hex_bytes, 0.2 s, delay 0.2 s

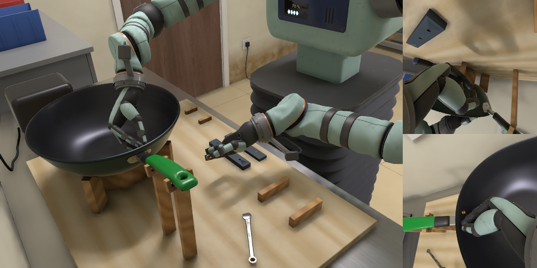R -140 380 549, 58 46 -67, -77 57 -27, 0, tips 12 35 104, 18 42 105, 3 44 105. L -17 446 582, -75 -15 -64, 57 -63 -53, 0, tips 15 -29 90, 16 -45 92, 5 -37 57. Base. Camera 1397, -4 56 83, 100 7 0

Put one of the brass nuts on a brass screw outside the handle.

800800800800800800FFF8008008008008008008008008007F783088482265387AFFC800800800800800800800800800800800800
